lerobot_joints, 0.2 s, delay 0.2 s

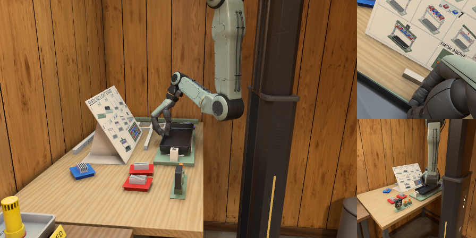R joints 59 -12 119 23 -97 -46, 299 -200 72, -22 16 -96, 97 -8 -23, 0, tips 18 47 149, 24 64 150, 5 64 149, -16 63 144. Torso joints 769. Base. Camera 266 1048 489, -3 -96 -27, -100 2 1
{"j1.pos": 59.2, "j2.pos": -12.4, "j3.pos": 118.9, "j4.pos": 23.4, "j5.pos": -97.1, "j6.pos": -45.8, "grip.pos": 0, "thumb_x.pos": 17.9, "thumb_y.pos": 47.2, "thumb_z.pos": 148.8, "index_x.pos": 24.2, "index_y.pos": 63.7, "index_z.pos": 150.3, "middle_x.pos": 5.4, "middle_y.pos": 63.6, "middle_z.pos": 148.9, "ring_x.pos": -15.6, "ring_y.pos": 62.5, "ring_z.pos": 144.1, "t1.pos": 768.9, "forward.pos": 0.0, "left.pos": 0.0, "turn_left.pos": 0.0}

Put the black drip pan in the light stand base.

{"j1.pos": 59.8, "j2.pos": -11.8, "j3.pos": 117.8, "j4.pos": 24.5, "j5.pos": -97.5, "j6.pos": -46.6, "grip.pos": 0, "thumb_x.pos": 26.9, "thumb_y.pos": 79.2, "thumb_z.pos": 134.8, "index_x.pos": 26.1, "index_y.pos": 43.7, "index_z.pos": 142.3, "middle_x.pos": 5.9, "middle_y.pos": 59.7, "middle_z.pos": 146.7, "ring_x.pos": -15.3, "ring_y.pos": 60.5, "ring_z.pos": 142.9, "t1.pos": 768.9, "forward.pos": -0.1, "left.pos": 0.0, "turn_left.pos": 0.0}
